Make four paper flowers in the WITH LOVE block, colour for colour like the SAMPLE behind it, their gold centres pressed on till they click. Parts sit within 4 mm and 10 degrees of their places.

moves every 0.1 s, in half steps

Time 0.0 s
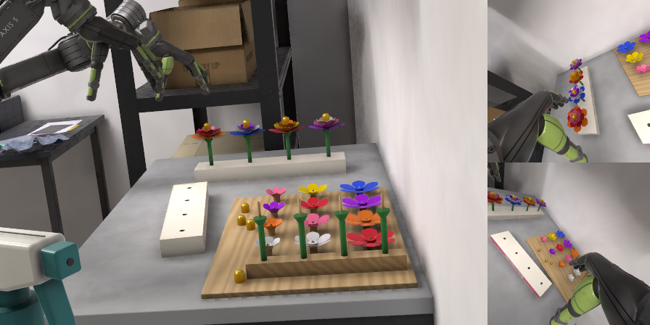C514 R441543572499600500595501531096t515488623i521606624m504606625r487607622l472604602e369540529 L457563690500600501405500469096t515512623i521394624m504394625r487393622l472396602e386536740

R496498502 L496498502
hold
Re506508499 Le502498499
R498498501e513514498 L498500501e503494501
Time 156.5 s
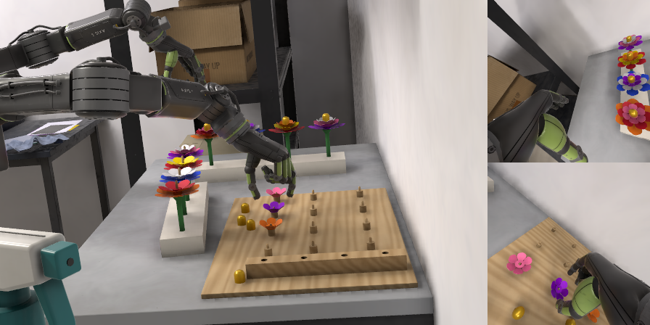C514 R503607603500600500600500490035t515513624i515581626m507544574r490541566l479539560e436539544 L455563728500600501419500441096t515512623i521394624m504394625r487393622l472396602e361531732

R498526501
R498520501
R496514502
R496506500
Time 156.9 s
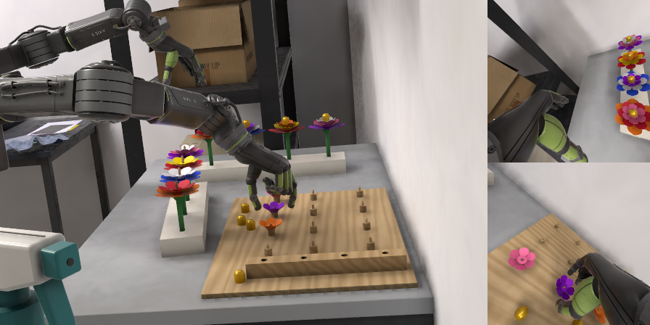C514 R503613603500600500600500490035t515513624i515581626m507544574r490541566l479539560e437540545 L455563728500600501419500441096t515512623i521394624m504394625r487393622l472396602e361531732

hold
hold
Rt500505500i500495500
hold
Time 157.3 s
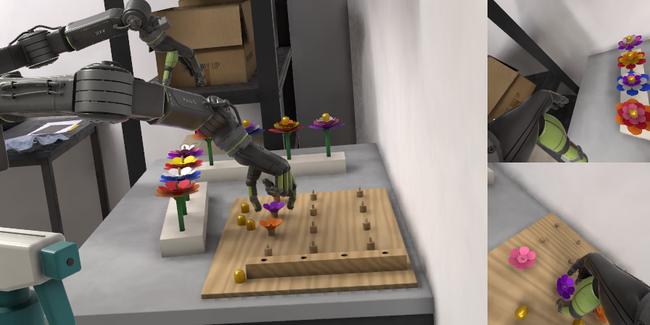C514 R503613603500600500600500490031t515515624i515578626m507544574r490541566l479539560e437540545 L455563728500600501419500441096t515512623i521394624m504394625r487393622l472396602e361531732

Rt500505500i500495500
Rt500504500i500494500
Rt500504500i500494500
Rt500499500i500497500
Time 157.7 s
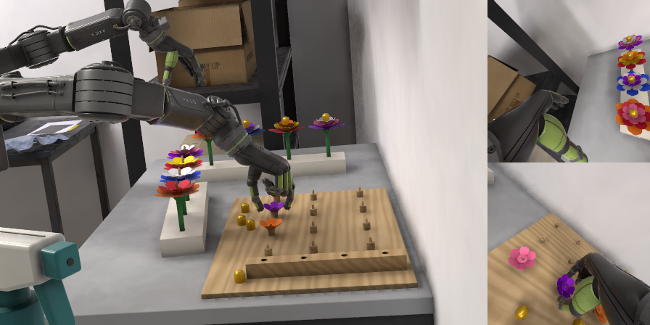C514 R503613603500600500600500490025t515518624i515573626m507544574r490541566l479539560e437540545 L455563728500600501419500441096t515512623i521394624m504394625r487393622l472396602e361531732

Rt499500500i500498499m500500499r500500499
Rt500501500l500501499
R498494501r500500498
R498486501m500500499
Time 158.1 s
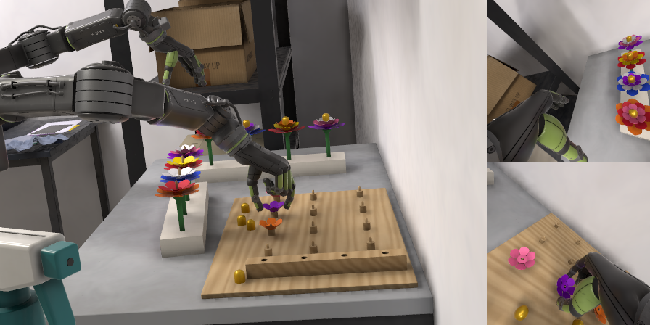C514 R503612603500600500600500490026t515517625i515572625m507544573r490541565l479540559e437540545 L455563728500600501419500441096t515512623i521394624m504394625r487393622l472396602e361531732

R496480502l500500499
R496476500
R493468499500498500500
R491456500500496500500
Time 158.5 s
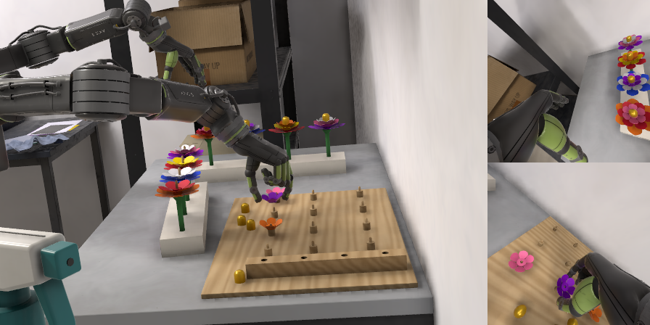C514 R503607603500600500600500491026t515518625i515572625m507544573r490540564l478539558e436539543 L455563728500600501419500441096t515512623i521394624m504394625r487393622l472396602e361531732

R478450500500488500500
R460454500500476500500
R452458497499468498500i500499500
R454462498500466500500
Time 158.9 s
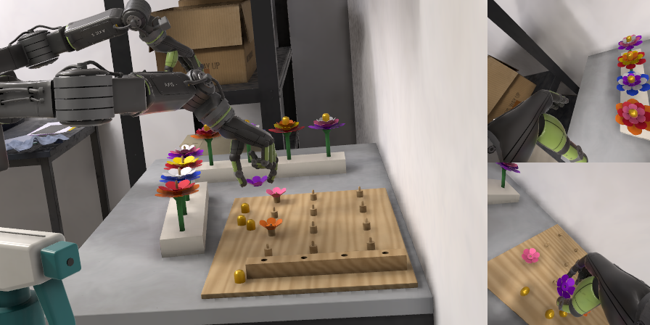C514 R495597603501600500599499510026t515518625i515573625m507544573r490540564l478539558e430539536 L455562728500600501419500441096t515512623i521394624m504394625r487393622l472396602e361531732

R457466499500466500500
R460468500500466500500
R462468499500464500500
R462468499501464502500
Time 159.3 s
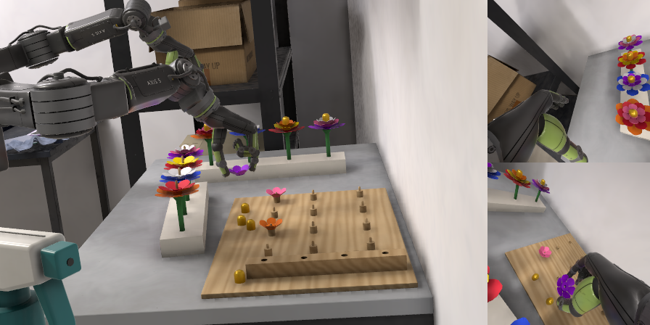C514 R487591603501600500593499536026t515518625i515573625m507544573r490540564l478539558e423542529 L455563728500600501419500441096t515512623i521394624m504394625r487393622l472396602e361531732

R462470499499466503500
R462470501500466500500
R462470501500466500500
R463472498500466500500
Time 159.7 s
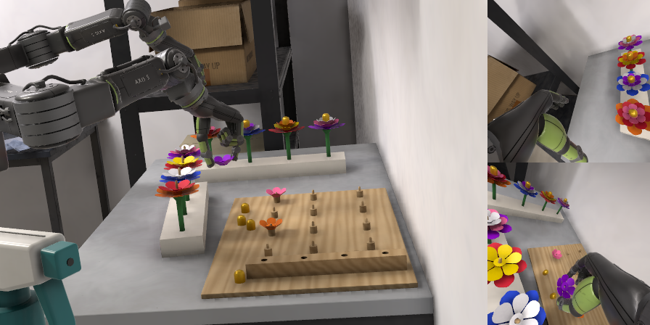C514 R479585603501600500581500558026t515518625i515573625m507544573r490540564l478539558e418544525 L455563728500600501419500441096t515512623i521394624m504394625r487393622l472396602e361531732

R462476499500464500500
R459482498500464500500
R459484498498466501500e482514491
R457486499498466501500e487516493
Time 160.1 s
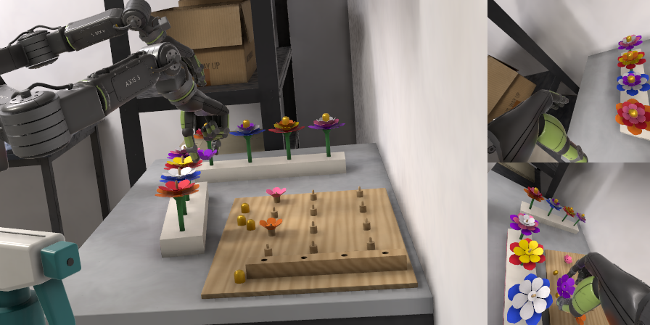C514 R471581602501600500563500578026t515518625i515573625m507544573r490540564l478539558e414546522 L455563728500600501419500441096t515512623i521394624m504394625r487393622l472396602e361531732

R455486500501468502500
R454490498501472502500
R466490499500480500500
R482494500
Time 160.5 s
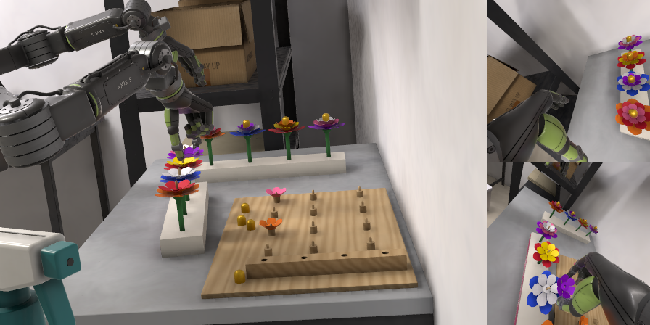C514 R463579602501600500548500588026t515518625i515573625m507544573r490540564l478539558e411548520 L455562728500600501419500441096t515512623i521394624m504394625r487393622l472396602e361531732

hold
hold
hold
R479504504496500504500
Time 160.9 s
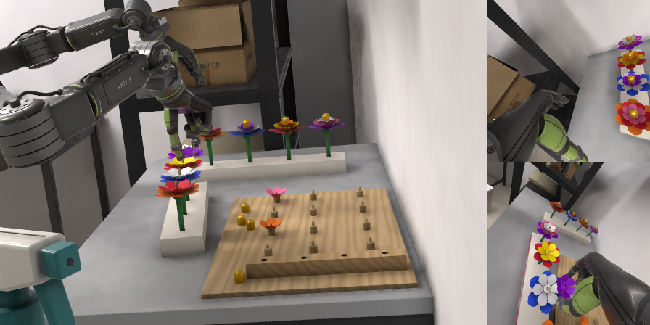C514 R463580602500600500548500588026t515518625i515573625m507544573r490540564l478539558e410549520 L455563728500600501419500441096t515512623i521394624m504394625r487393622l472396602e361531732

R465510506492500506500
R470514506
R484516504498500501500
R492516502
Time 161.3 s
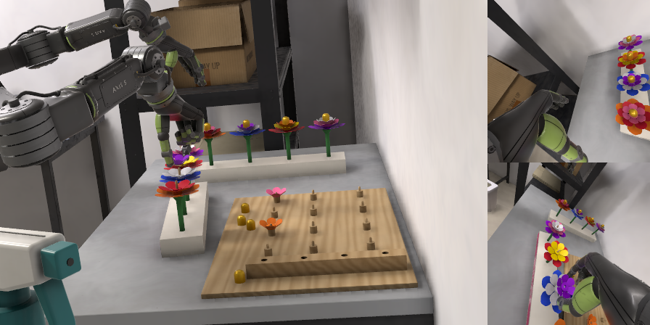C514 R458583603497600496548505588026t515518625i515573625m507544573r490540564l478539558e410549519 L455563728500600501419500441096t515512623i521394624m504394625r487393622l472396602e361531732

R496512500
R498512501
R498512501
R496508500
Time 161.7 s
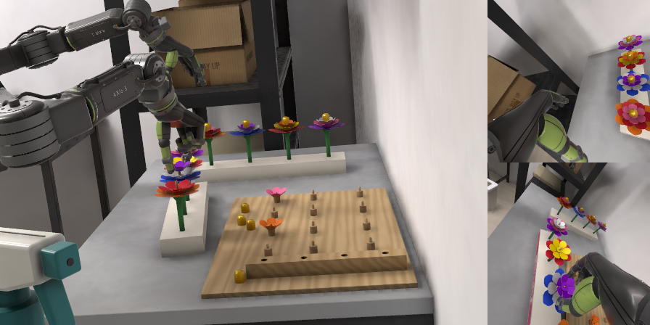C514 R458587603497600496548505588026t515518625i515573625m507544573r490540564l478539558e409549519 L455563728500600501419500441096t515512623i521394624m504394625r487393622l472396602e361531732

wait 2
R498496501
Ri500499500
Rt500501500
R498496501t500499500i500501500
Rt500496500i500503500
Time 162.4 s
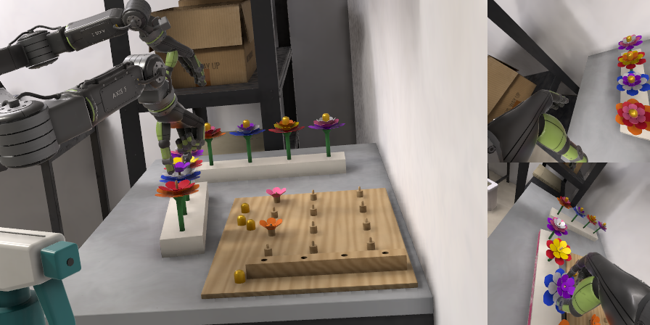C514 R458587603497600496548504588027t515517625i515574625m507544573r490540564l478539558e409549519 L455563728500600501419500441096t515512623i521394624m504394625r487393622l472396602e361531732

Rt500494500i500506500
Rt500496500i500506500m500500501r500500501l500500501
Rt500499500
Rr500500501
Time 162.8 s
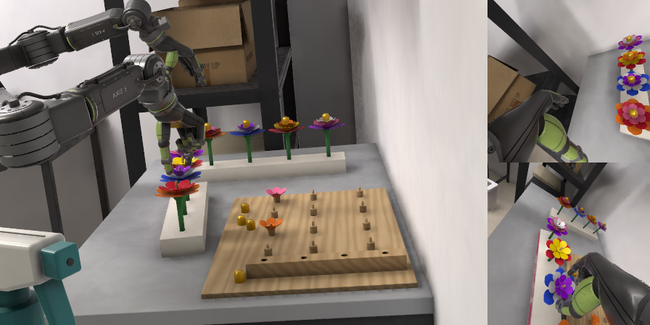C514 R458587603497600496548504588034t515513625i515580625m507544574r490540565l478539559e409549519 L455563728500600501419500441096t515512623i521394624m504394625r487393622l472396602e361531732

Rr500500501l501500501
R496494500
R496490500
R498482501m499500501
R500474500
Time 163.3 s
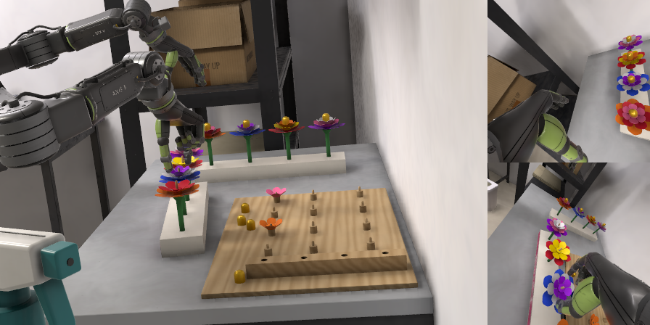C514 R458585603497600496548504588034t515513625i515580625m506544574r490540566l479539560e410549519 L455563728500600501419500441096t515512623i521394624m504394625r487393622l472396602e361531732

R508470494500502500500
R525472483
R553492467500504500500
R575514454501506497500
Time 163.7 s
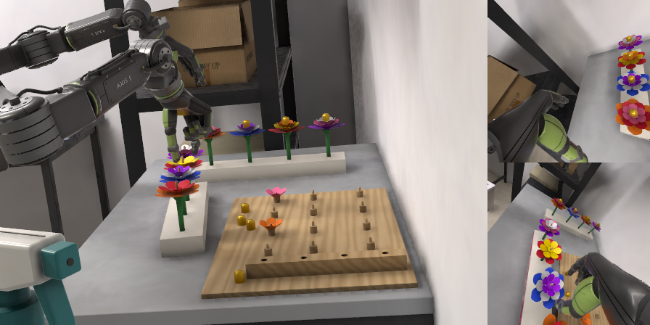C514 R464581599497600497549504587034t515513625i515580625m506544574r490540566l479539560e411548520 L455563728500600501419500441096t515512623i521394624m504394625r487393622l472396602e361531732

R584530449501508497500
R584538449501508497500
R579548452503508496500
R572556453503508496500
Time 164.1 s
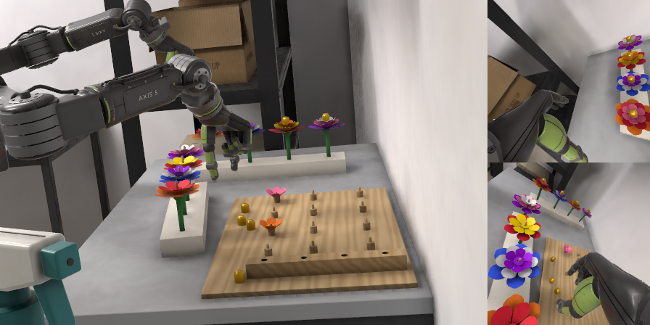C514 R483589588498600499554502584034t515513625i515580625m506544574r490540566l479539560e413546521 L455563728500600501419500441096t515512623i521394624m504394625r487393622l472396602e361531732

R572560455501508497500
R570558456501506497500
R556546465501504497500
R539530476501504497500
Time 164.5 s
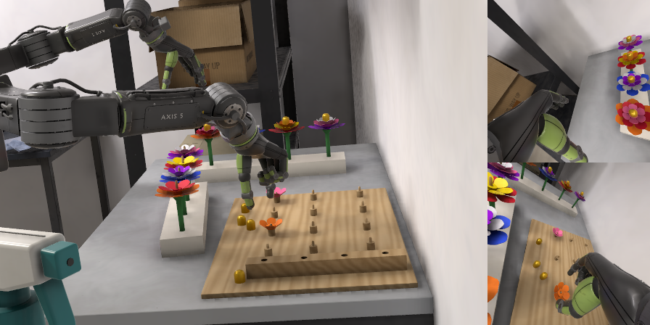C514 R498602579499600500558501581034t515513625i515580625m506544574r490540566l479539560e419544526 L455563728500600501419500441096t515512623i521394624m504394625r487393622l472396602e361531732

R519514488
hold
R496496500499500498500
hold
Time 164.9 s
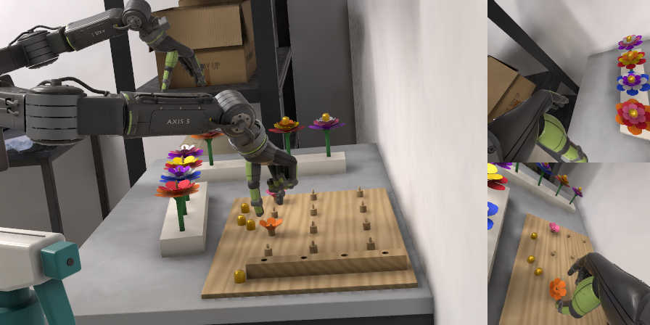C514 R501604577500600500559500581034t515513625i515580625m506544574r490540566l479539560e421544527 L455563728500600501419500441096t515512623i521394624m504394625r487393622l472396602e361531732

R496498502
R497512504500498500500
R496526504
R495530503
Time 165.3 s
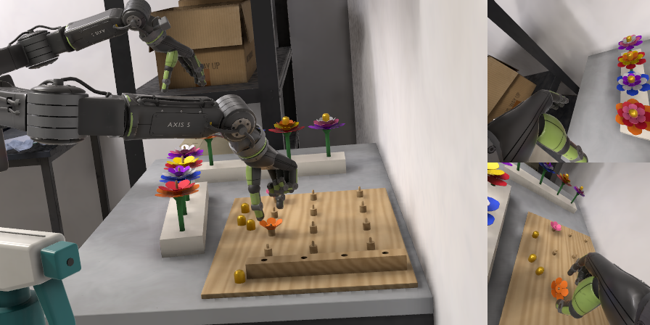C514 R501607578500600500558500581034t515513625i515580625m506544574r490540566l479539560e421544527 L455563728500600501419500441096t515512623i521394624m504394625r487393622l472396602e361531732

R496526500
R497518499
R498512501
R496506502
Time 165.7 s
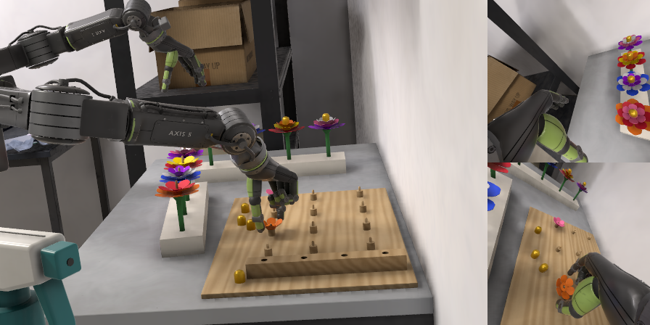C514 R501612578500600500558500581034t515513625i515580625m506544574r490540566l479539560e422544528 L455563728500600501419500441096t515512623i521394624m504394625r487393622l472396602e361531732

hold
hold
hold
R497496499t500505500i500495500
hold
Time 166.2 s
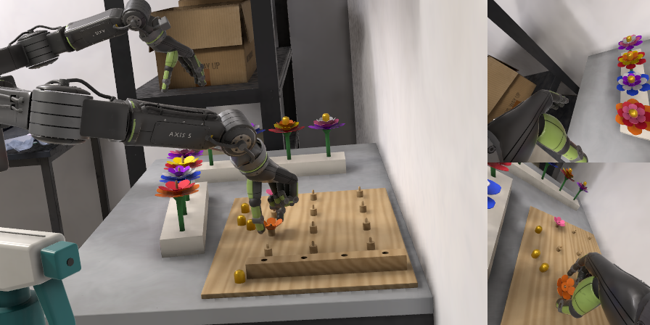C514 R501613578500600500558500581030t515516625i515578625m506544574r490540566l479539560e422544528 L455563728500600501419500441096t515512623i521394624m504394625r487393622l472396602e361531732

Rt500505500i500495500
Rt500504500i500495500
Rt500504500i500495500
Rt500501500i500499500
Rm500500499r500500499l500500499
hold
R498494501t500502500i500497500m500500498
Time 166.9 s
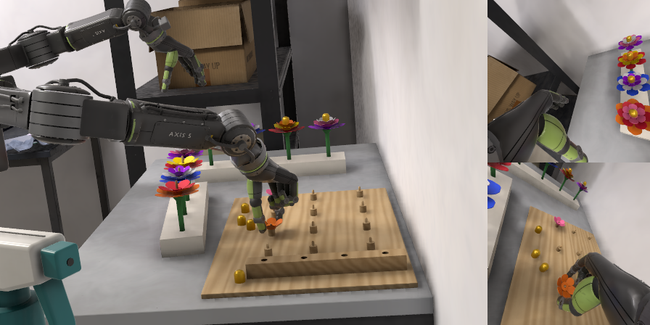C514 R501613578500600500558500581026t515519625i515574626m506544574r490540565l479539559e422544528 L455563728500600501419500441096t515512623i521394624m504394625r487393622l472396602e361531732

R498486501r500500499
R498478501
R496474500t500502499
R493466504
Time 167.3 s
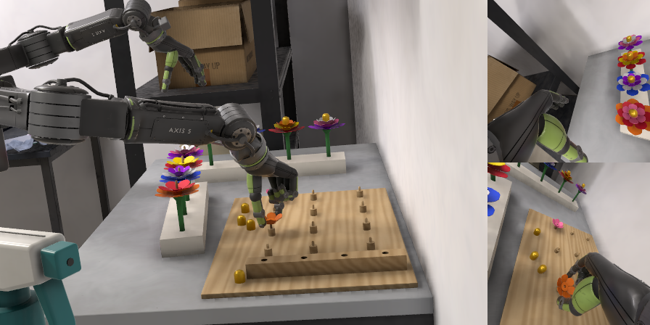C514 R501609578500600500558500581025t515519625i515574626m506544572r490540565l479539559e421544527 L455563728500600501419500441096t515512623i521394624m504394625r487393622l472396602e361531732

R488456513500498500500
R473448531
R454448556500496500500
R442448572500496500500
